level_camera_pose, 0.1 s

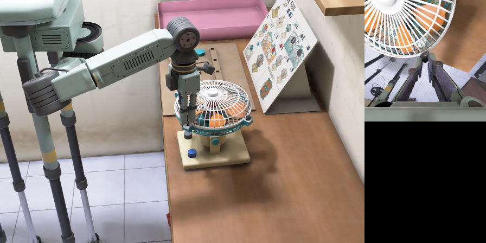R -17 881 1228, 0 100 0, 44 0 -90, 12. Base. Camera 1084, -2 59 81, 100 3 0
R496720557500600500544500410012 B500500500

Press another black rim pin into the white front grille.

R496722557500600500544500410000
